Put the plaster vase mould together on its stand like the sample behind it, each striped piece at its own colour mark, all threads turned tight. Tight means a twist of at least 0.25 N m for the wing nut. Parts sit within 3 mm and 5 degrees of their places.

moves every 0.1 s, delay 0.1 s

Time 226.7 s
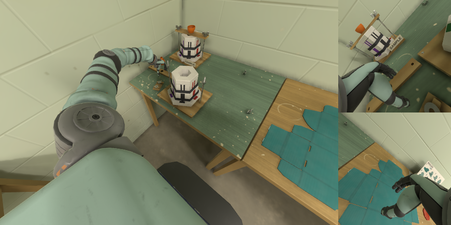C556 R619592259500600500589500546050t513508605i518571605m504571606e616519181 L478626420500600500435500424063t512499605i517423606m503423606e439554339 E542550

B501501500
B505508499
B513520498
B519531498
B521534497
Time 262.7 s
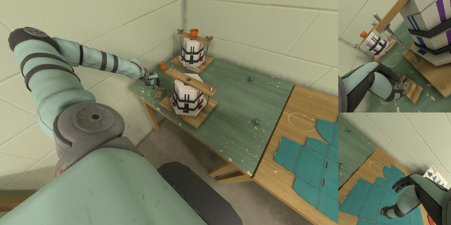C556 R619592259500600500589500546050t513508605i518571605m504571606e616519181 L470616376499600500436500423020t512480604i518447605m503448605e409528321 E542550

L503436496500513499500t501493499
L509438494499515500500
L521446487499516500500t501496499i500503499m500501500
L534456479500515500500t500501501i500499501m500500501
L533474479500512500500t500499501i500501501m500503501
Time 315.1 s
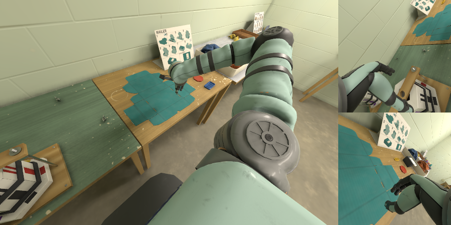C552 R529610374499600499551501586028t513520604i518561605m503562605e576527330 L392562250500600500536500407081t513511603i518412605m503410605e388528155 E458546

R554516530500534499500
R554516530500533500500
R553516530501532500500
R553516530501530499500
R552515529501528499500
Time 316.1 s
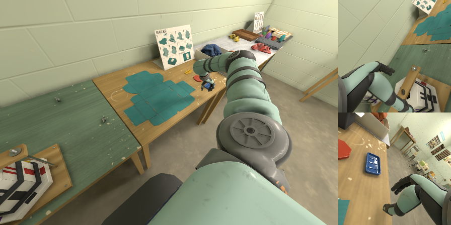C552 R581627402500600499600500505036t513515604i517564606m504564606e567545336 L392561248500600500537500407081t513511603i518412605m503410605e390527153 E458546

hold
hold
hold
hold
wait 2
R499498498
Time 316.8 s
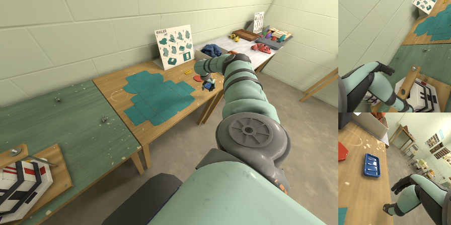C552 R582628403500600500600500503036t513515604i517564606m504564606e566548337 L392561248500600500537500407081t513511603i518412605m503410605e390527153 E458546

hold
hold
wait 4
B500500501
B501501506
B504502515
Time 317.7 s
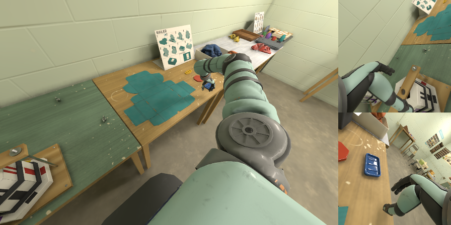C552 R582628403500600500600500503036t513515604i517564606m504564606e566548337 L392561248500600500537500407081t513511603i518412605m503410605e390527153 E458546

B506502524
B507503533
B509504541
B512505549
B513506556
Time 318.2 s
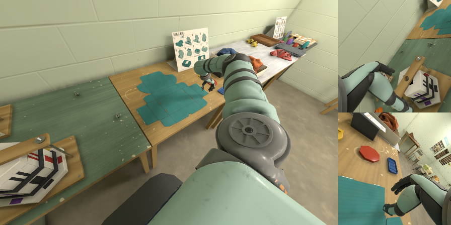C552 R582628403500600500600500503036t513515604i517564606m504564606e568548335 L392561248500600500537500407081t513511603i518412605m503410605e389527155 E458546

B514507563
B515508568
B516508572
B517509575
B518509578
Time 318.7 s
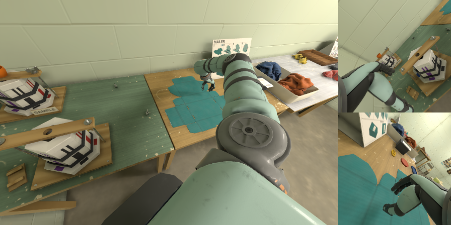C552 R582628403500600500600500503036t513515604i517564606m504564606e570548334 L392561248500600500537500407081t513511603i518412605m503410605e389527156 E458546

B518509579
B518509579
B518509578
B517509577
B516508573
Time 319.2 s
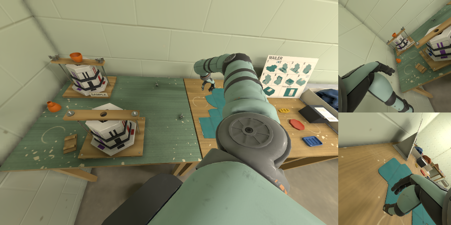C552 R582628403500600500600500503036t513515604i517564606m504564606e566548336 L392561248500600500537500407081t513511603i518412605m503410605e390527153 E458546

B516508569
B515507564
B513506558
B511505551
B510505543
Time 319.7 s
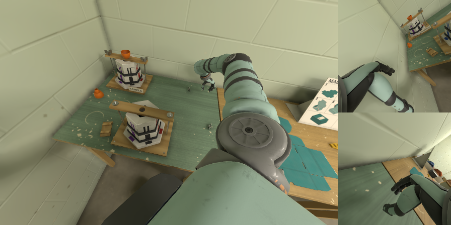C552 R582628403500600500600500503036t513515604i517564606m504564606e569547335 L392561248500600500537500407081t513511603i518412605m503410605e390526155 E458546

B508504535
B506503526
B504502517
B502501508
hold
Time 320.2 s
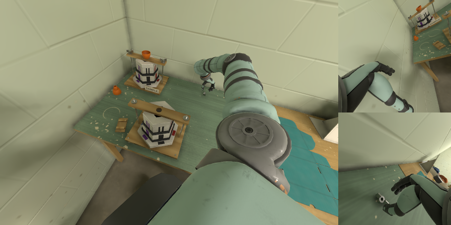C552 R582628403500600500600500503036t513515604i517564606m504564606e567547336 L392561248500600500537500407081t513511603i518412605m503410605e390526153 E458546

hold
hold
hold
R499498499
hold
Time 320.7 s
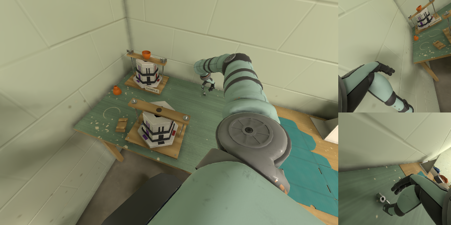C552 R582628403500600500600500503036t513515604i517564606m504564606e566548337 L392561248500600500537500407081t513511603i518412605m503410605e390527153 E458546

hold
hold
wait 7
R501499499
R502506500
R503513501500501500500
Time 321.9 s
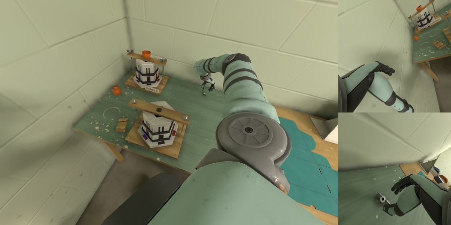C552 R582628404500600500600500503036t513515604i517564606m504564606e566548337 L392561248500600500537500407081t513511603i518412605m503410605e390527153 E458546

R503513500
R502510499
R501505499
R500501499
R500499499
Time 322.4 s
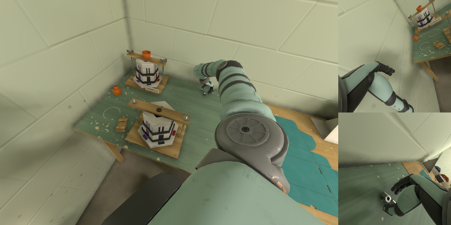C552 R583635404500600500600500502036t513515604i517564606m504564606e563554337 L392561248500600500537500407081t513511603i518412605m503410605e390527153 E458546

hold
hold
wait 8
R500502498500499500500t500505501i500494500m500494500
R500506498500497500500
R500507499500496500500t500505500i500493499m500494499
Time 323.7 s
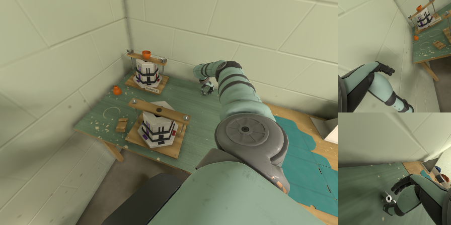C552 R583635404500600500600500503034t513516604i517562606m504563606e563555337 L392561248500600500537500407081t513511603i518412605m503410605e390527153 E458546

R500505499500497500500t500506500i500493500m500494500
R500502499t500506500i500494500m500495500
Rt500505500i500495500m500495500
Rt500505500i500494500m500495500
Rt500506500i500494500m500495500
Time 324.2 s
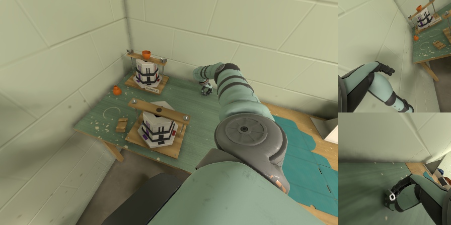C552 R583638404500600500600500507016t513524605i517552606m504554605e562557337 L392561248500600500537500407081t513511603i518412605m503410605e390527153 E458546

R501498498t500501500i500499500m500495500
Ri500500499
Rt501510497i500493498m500498499
Rt501517495i500489497m500498498
Rm500497498
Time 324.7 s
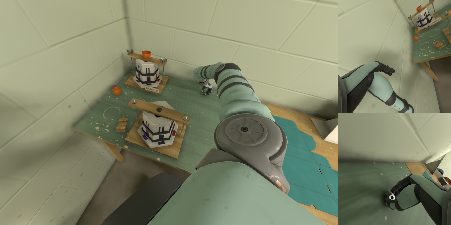C552 R583638404500600500600500507012t513525605i518550606m504549606e563557337 L392561248500600500537500407081t513511603i518412605m503410605e390527153 E458546

Rt501514496
Rm500495498
R499496498t502514496
R493488494500497500500i498490496
R485478489500493500500t502515495
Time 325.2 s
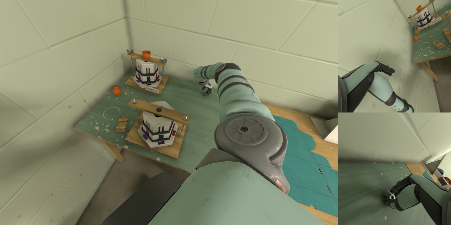C552 R583638404500600500600500507010t512527605i519549606m503550605e563556337 L392561248500600500537500407081t513511603i518412605m503410605e390527153 E458546

R472472480500486500500t503516495i498489496
R461471472500479500500t503517494i499488495m501494497
R455471468500473500500t503518493
R453473467499469500500
R453474467499467501500
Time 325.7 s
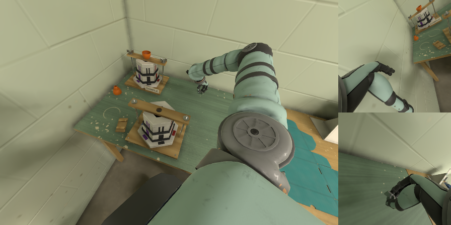C552 R566625393501600501592499538009t512527605i518548606m504550605e575536332 L392561248500600500537500407081t513511603i518412605m503410605e390527153 E458546

R454475468499466501500t503518494
R456476470499466500500
R458476471500465500500
R459476471500465500500
R460477471499466500500
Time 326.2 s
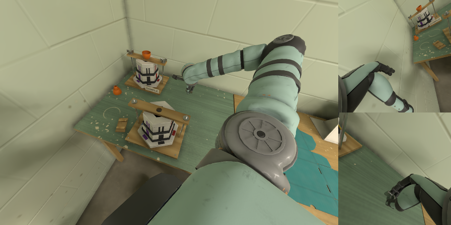C552 R541612377500600501550499586009t513527605i518548606m504550605e585529324 L392561248500600500537500407081t513511603i518412605m503410605e390527153 E458546

R459478472499465500500
R460478473499465500500
R460477472499465501500
R459477472499465501500
R458477471500465500500
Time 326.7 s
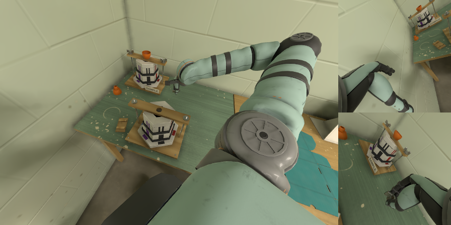C552 R518600362500600500487500599009t513527605i518548606m504550605e589527321 L392561248500600500537500407081t513511603i518412605m503410605e390527153 E458546

R457476471500465500500e490492505
R456475470499465500500
R454474468499465501500
R453475468499467501500
R454476468500470500500
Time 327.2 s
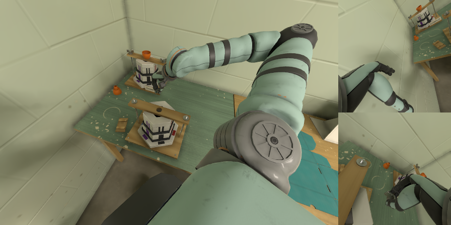C552 R494587346500600500428500570009t513527605i518548606m504550605e582523324 L392561248500600500537500407081t513511603i518412605m503410605e390527153 E458546

R458481471500475500500
R464489475499481501500
R476499484499488501500
R488508492500494501500e485498505
R496507496500497501500e492501503
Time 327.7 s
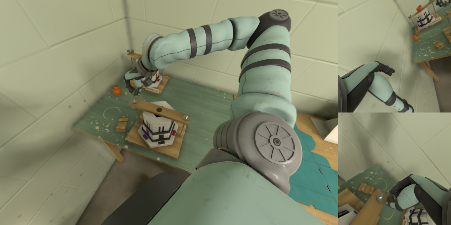C552 R473581332501600500406501535009t513527605i518548606m504550605e567520331 L392561248500600500537500407081t513511603i518412605m503410605e390527153 E458546

R500502498e498503502
R501500499e499501501
hold
hold
hold
hold
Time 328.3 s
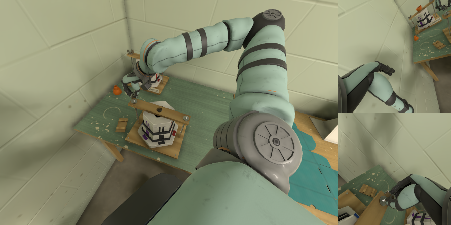C552 R472583331500600500405500533009t513527605i518548606m504550605e565520332 L392561248500600500537500407081t513511603i518412605m503410605e390527153 E458546

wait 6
R500500499
R499501499
R500502499
R501503499
R501502499
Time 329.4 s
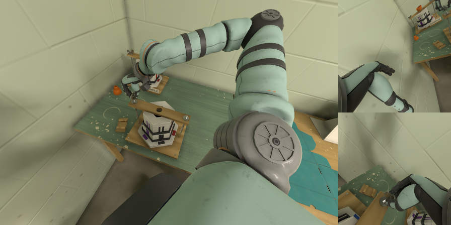C552 R471584331500600500405500533009t513527605i518548606m504550605e565520332 L392561248500600500537500407081t513511603i518412605m503410605e390527153 E458546

R501502499
hold
hold
Rt504518494
hold
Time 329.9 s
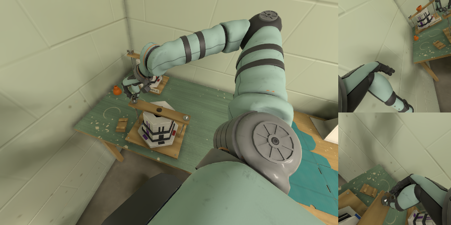C552 R471586331500600500405500533009t513527605i518548606m504550605e564521332 L392561248500600500537500407081t513511603i518412605m503410605e390527153 E458546

hold
hold
hold
R502499499
hold
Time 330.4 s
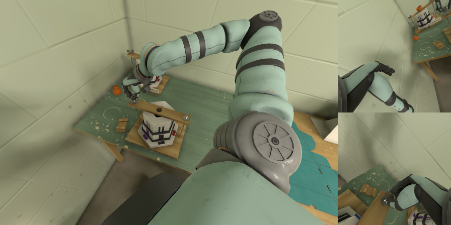C552 R471586331500600500405500533009t514527605i518548606m504549605e564521332 L392561248500600500537500407081t513511603i518412605m503410605e390527153 E458546

hold
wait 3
Rt501518494
hold
hold
hold
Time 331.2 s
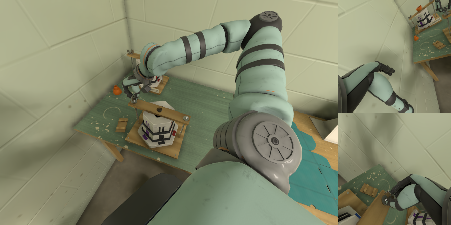C552 R472586331500600500405500533009t514527605i518548606m504549605e565521332 L392561248500600500537500407081t513511603i518412605m503410605e390527153 E458546

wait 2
R500499500
R500500500
R500501499
hold
R501500500
hold
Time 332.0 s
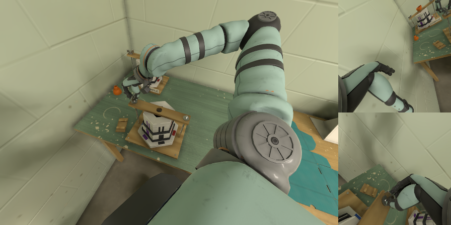C552 R471586331500600500405500533009t514527605i518548606m504549605e564521333 L392561248500600500537500407081t513511603i518412605m503410605e390527153 E458546

hold
R500499499
R500499498
R501499498
Rt500518494
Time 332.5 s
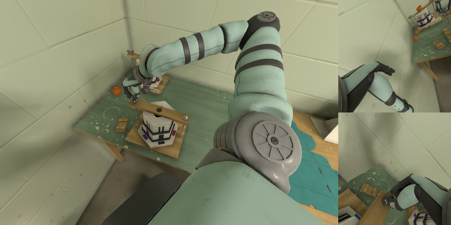C552 R471587331500600500406500533009t514527605i518548606m504549605e564521333 L392561248500600500537500407081t513511603i518412605m503410605e390527153 E458546

R502499499
R502499500
R501500500
hold
R501500500
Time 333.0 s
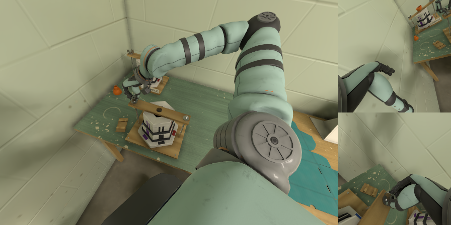C552 R471587331500600500405500533009t512527605i518548606m504550605e564521333 L392561248500600500537500407081t513511603i518412605m503410605e390527153 E458546

hold
R501499499
hold
hold
hold
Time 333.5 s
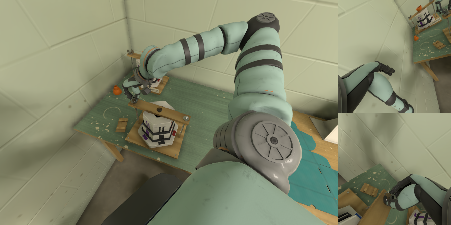C552 R472588331500600500405500533009t512527605i518548605m504550605e564522333 L392561248500600500537500407081t513511603i518412605m503410605e390527153 E458546

hold
hold
hold
Rt503518494i499489496
hold
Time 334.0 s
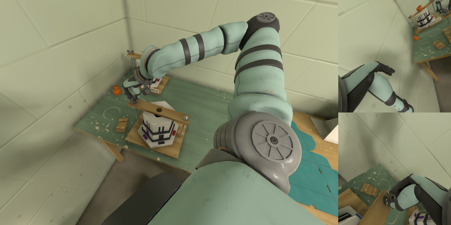C552 R472588331500600500405500533009t512527605i518548605m504550605e564522333 L392561248500600500537500407081t513511603i518412605m503410605e390527153 E458546

hold
hold
R501500499t501515495i500491497m500495498
R501501499t500506499i500496499m500498499
Rt500499500i500501500m500501500
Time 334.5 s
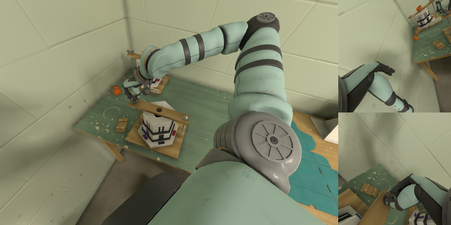C552 R472588331500600500405500533009t513527605i518549606m504550605e564522333 L392561248500600500537500407081t513511603i518412605m503410605e390527153 E458546

R500500500t500499500m500501500
R498499501t500498500i499501500m500502500
R497499502t500498500i499502500m500502500
R496499502t500497499i500506500m500505500
R495500501t500493499i500512500m500510500
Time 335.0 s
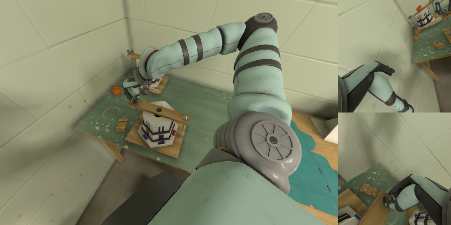C552 R471589332500600500406500533017t513522605i517551606m504552605e563522334 L392561248500600500537500407081t513511603i518412605m503410605e390527153 E458546

R492500496t499488498i500515499m500515500
R490499490t499488498i500512499
R487498491t500490499
R485498496t500499500
R486498503500502500500t500503501
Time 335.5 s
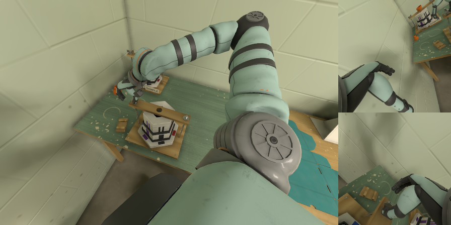C552 R465589329500600500405500533048t513507604i517567605m504568605e557522335 L392561248500600500537500407081t513511603i518412605m503410605e390527153 E458546

R488498510500504500500t501507501
R492499515501505500500t501508501
R498499518501505500500t500509500
R505499517500505501500t498509500
R512499515500506501500t497507500e510498498
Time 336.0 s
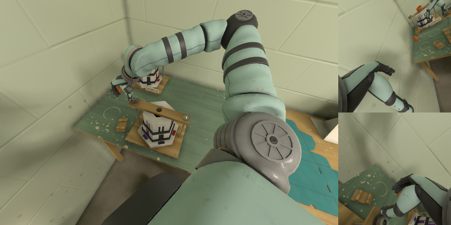C552 R460589335501600500408501539047t516508605i517568605m504568605e552522336 L392561248500600500537500407081t513511603i518412605m503410605e390527154 E458546

R518500511500506500500t496505500
R520500505500505500500t495502500
R519500498500505500500t495499499
R517500491500505500500t495496500
R511500486500506500500t497494500
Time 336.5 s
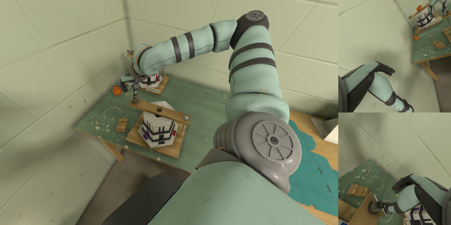C552 R468589339500600500413500549037t513518604i517568605m504568605e559522334 L392561248500600500537500407081t513511603i518412605m503410605e390527153 E458546

R505500483500506500500t499492500
R498499483500505500500t501492500
R491499486500505500500t502493500
R486499492501506500500t504495500
R484498498501506500500t505497500
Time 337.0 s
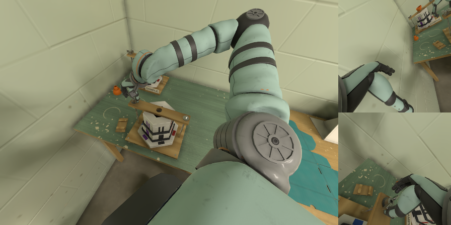C552 R468589332501600500419501558045t508510604i517568605m504568605e556521335 L392561248500600500537500407081t513511603i518412605m503410605e390527153 E458546

R485498504500506501500t506500500
R487498510500506501500t506503501
R493498515500506500500t506505501
R499499518500505500500t504507501
R506499518500505500500t501509500
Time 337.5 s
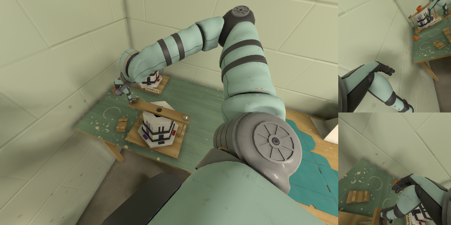C552 R462589336501600500426500567052t514503604i517568605m504568605e548521336 L392561248500600500537500407081t513511603i518412605m503410605e390527154 E458546

R512499515501506500500t499509500
R517499510501506501500t496508500
R520499504500505501500t494506500
R520500497500505500500t493503500
R517501491500505500500t492499500
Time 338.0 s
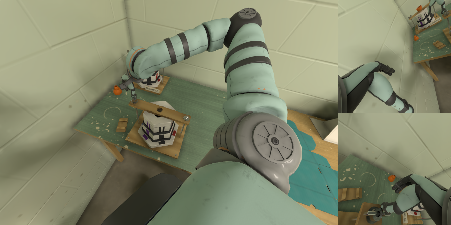C552 R468589342500600500433500575040t519515605i517568605m504568605e554521335 L392561248500600500537500407081t513511603i518412605m503410605e390527154 E458546

R512500486500505500500t493495500e499496498
R506500484500505500500t496493500e493495499
R502499488t498492500
Rt501493500
R501499498t502494500
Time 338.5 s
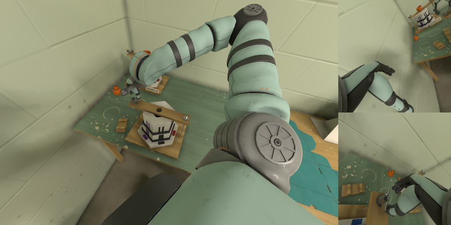C552 R472589336500600500440500580042t509514604i517568605m504568605e555519334 L392561248500600500537500407081t513511603i518412605m503410605e390527153 E458546

Rt503495500
Rt504497500
R501499499501501500500t504498500
Rt504500500
Rt504500500
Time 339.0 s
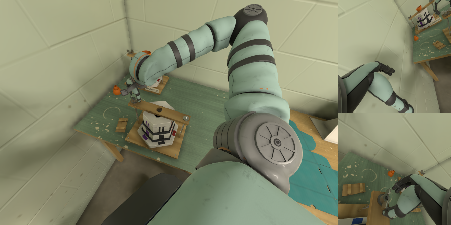C552 R472589336500600500441500580047t510508604i517568605m504568605e554519334 L392561248500600500537500407081t513511603i518412605m503410605e390527153 E458546

R496498495500502500500t504501500
R491498490500504500500t504501500
R487499492500506500500t504502500
R485499497500506500500
R485498503500506500500t504502501
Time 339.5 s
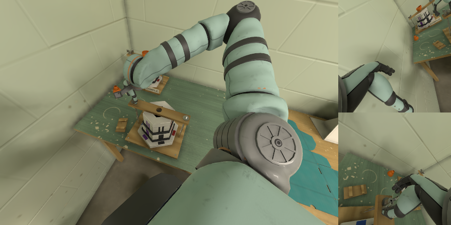C552 R469589333500600500445500584047t512508604i517568605m504568605e548518335 L392561248500600500537500407081t513511603i518412605m503410605e390527153 E458546

R487498509500506500500t504503501
R493499514500506500500t504505501
R499499517500506500500
R506499517501505501500t501507500
R513499515501505501500t499506499
